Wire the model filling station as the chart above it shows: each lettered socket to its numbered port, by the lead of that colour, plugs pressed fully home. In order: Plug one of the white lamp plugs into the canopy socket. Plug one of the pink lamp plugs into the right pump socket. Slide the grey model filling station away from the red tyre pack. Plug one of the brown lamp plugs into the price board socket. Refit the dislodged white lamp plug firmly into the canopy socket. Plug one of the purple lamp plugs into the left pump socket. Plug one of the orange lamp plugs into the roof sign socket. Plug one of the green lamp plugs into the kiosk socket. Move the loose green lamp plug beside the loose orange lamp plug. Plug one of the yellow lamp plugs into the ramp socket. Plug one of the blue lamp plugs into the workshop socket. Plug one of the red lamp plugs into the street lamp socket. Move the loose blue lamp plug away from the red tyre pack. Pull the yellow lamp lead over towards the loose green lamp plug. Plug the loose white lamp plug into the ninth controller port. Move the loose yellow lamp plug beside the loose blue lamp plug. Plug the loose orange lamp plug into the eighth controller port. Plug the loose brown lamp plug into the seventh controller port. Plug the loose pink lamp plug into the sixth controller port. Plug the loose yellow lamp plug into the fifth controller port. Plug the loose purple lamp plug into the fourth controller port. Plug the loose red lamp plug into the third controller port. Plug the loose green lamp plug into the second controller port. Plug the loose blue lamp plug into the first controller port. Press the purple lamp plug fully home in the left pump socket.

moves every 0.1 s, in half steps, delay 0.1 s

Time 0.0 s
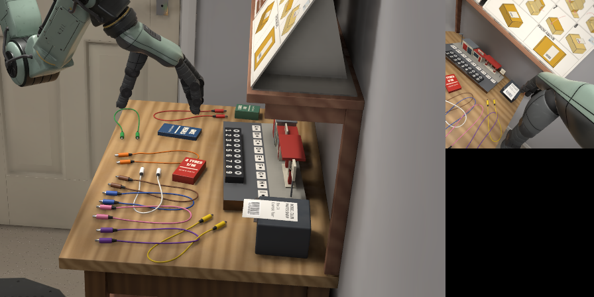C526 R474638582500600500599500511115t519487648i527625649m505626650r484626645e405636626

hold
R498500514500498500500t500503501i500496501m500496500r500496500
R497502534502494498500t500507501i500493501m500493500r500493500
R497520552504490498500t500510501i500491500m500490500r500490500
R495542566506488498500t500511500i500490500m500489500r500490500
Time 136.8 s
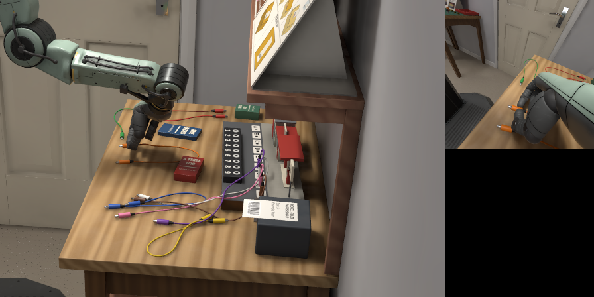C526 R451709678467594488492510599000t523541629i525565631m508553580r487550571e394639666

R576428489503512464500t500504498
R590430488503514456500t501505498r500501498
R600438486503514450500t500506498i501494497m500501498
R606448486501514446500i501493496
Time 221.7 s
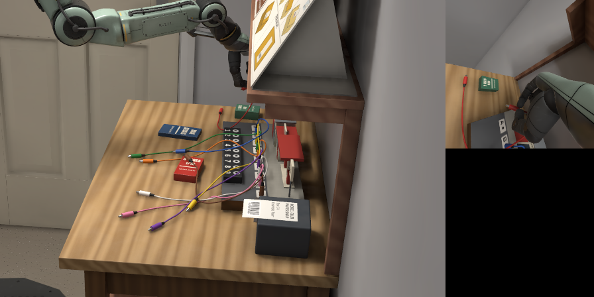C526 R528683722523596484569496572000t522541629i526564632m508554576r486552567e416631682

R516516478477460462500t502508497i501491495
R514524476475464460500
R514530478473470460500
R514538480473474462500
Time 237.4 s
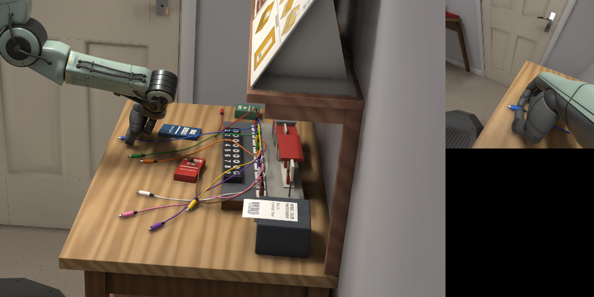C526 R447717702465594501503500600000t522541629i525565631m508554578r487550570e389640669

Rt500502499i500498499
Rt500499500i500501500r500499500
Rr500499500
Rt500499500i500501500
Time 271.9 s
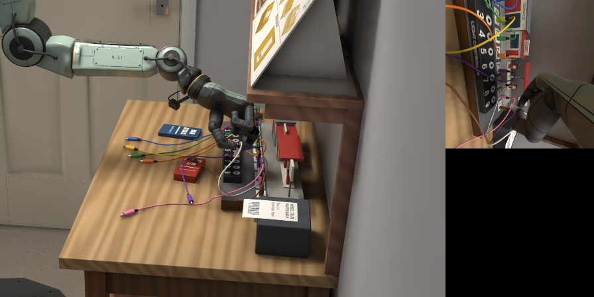C526 R519688635524560424595500530000t522542629i525564631m508554576r487552567e392640668

R502510498t501506497
Rt501506498i502493496
Rt500503499i501495497
Rm500500501r500499501
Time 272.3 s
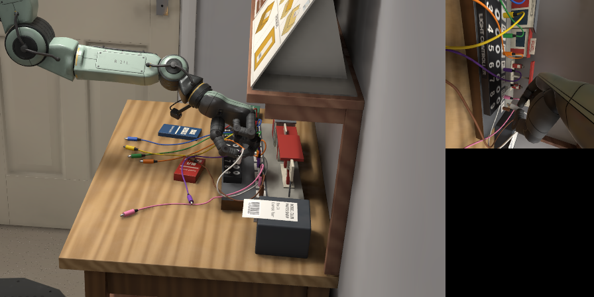C526 R520692634525559423595500531000t522542629i525564631m508554576r487552567e393639668

Rm500500502r500499502
hold
hold
hold
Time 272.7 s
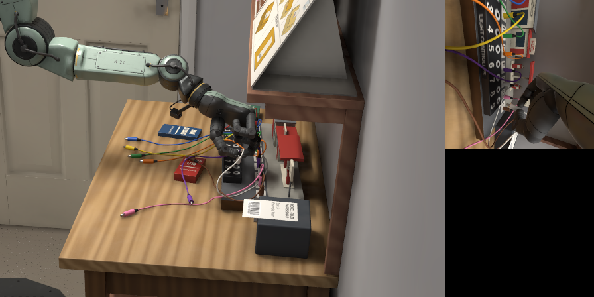C526 R520692635525559423595500531000t522541629i525564631m508554578r487551569e393639668

hold
hold
hold
hold
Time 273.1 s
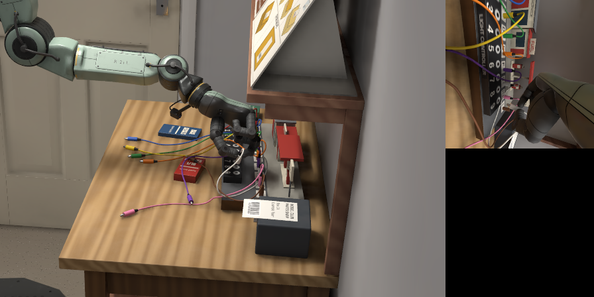C526 R520692635525559423595500531000t522541629i525564631m508554578r487551569e393639668

hold
hold
hold
hold
hold
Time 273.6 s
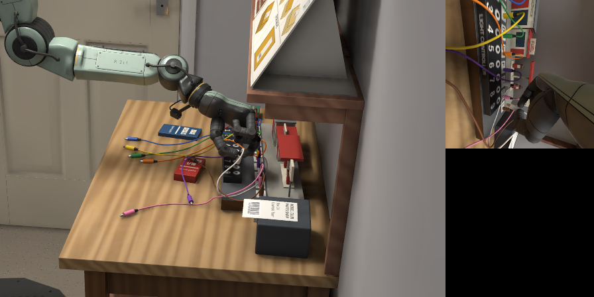C526 R520692635525559423595500531000t522541629i525564631m508554578r487551569e393639668

hold
hold
hold
hold
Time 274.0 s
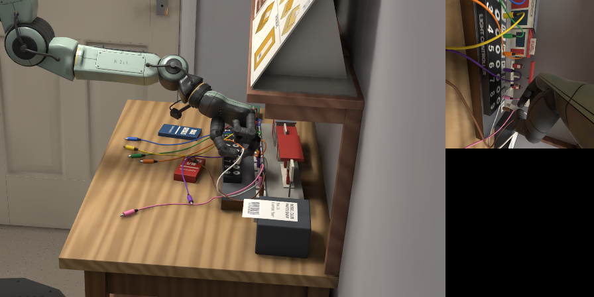C526 R520692635525559423595500531000t522541629i525564631m508554578r487551569e393639668

hold
hold
hold
hold
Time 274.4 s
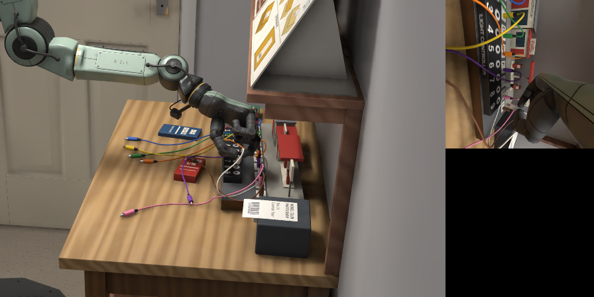C526 R520692635525559423595500531000t522541629i525564631m508554578r487551569e393639668

hold
hold
hold
hold
hold
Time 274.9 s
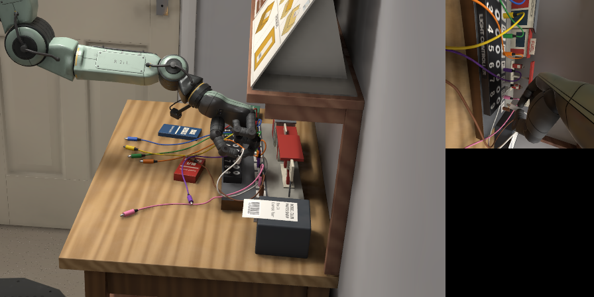C526 R520692635525559423595500531000t522541629i525564631m508554578r487551569e393639668

hold
hold
R500516502
R502530504m500499502r500499501
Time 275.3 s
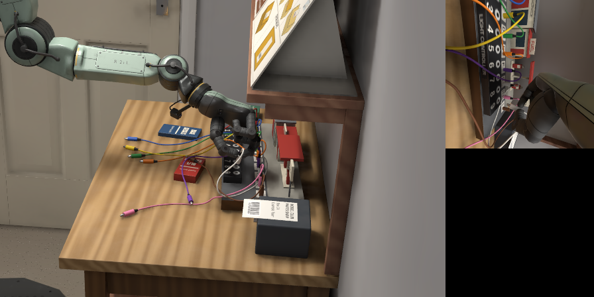C526 R520693635525559423595500531000t522541629i525564631m508554578r487551569e393639668

R502528502
R500518502t500503499r500499502
R500510502i501496497m500500501
R498504502m500500501
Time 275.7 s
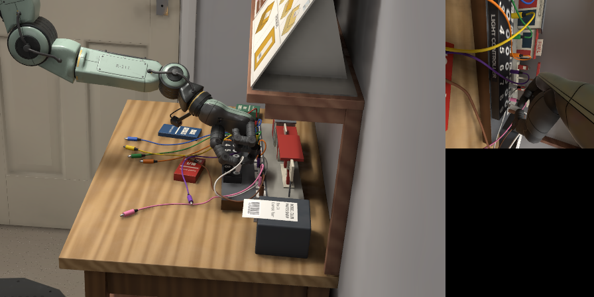C526 R520698635525559423595500531000t522541629i525564631m508553580r487550571e394639668

R498502502r500500501
R498502504
R496502506
R496500508
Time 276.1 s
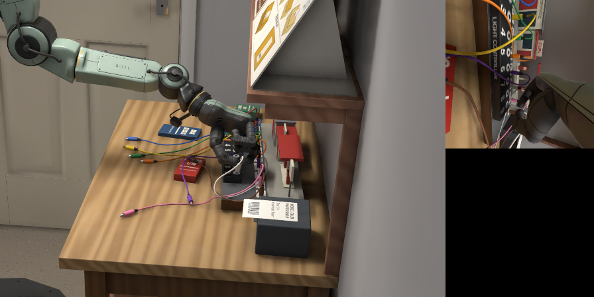C526 R520698636525559423595500531000t521541629i525565631m508553580r487550572e394639668

R494500510i501495497
R494500512t501504499i501494497m500500499r500500499
Rr500501498
Rt501505498i501494496m500501497r500501497
